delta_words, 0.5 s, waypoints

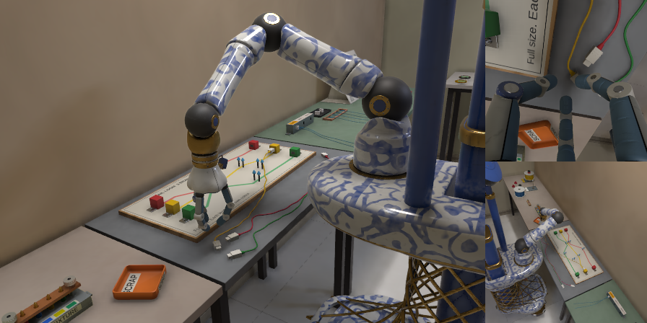R -107 484 844, -2 100 1, 62 2 -79, 27, tips 0 -22 146, 19 11 146, -19 11 146. Base. Camera 547, -2 37 93, 100 6 0

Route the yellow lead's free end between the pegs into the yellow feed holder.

R left 2 down 24 near 13 ccw 6 tipright 1t500500500i500500500m500500500 B500500500
